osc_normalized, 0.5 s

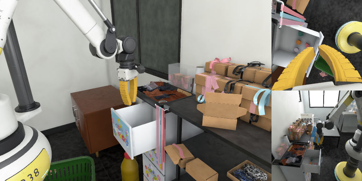R 339 400 279, 1 0 -100, -27 -96 0, 12. Camera 592 -315 606, -28 90 -33, 96 28 -5

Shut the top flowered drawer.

[-0.558, 0.106, -0.247, 0.011, 0.001, 0.558, 1.00]
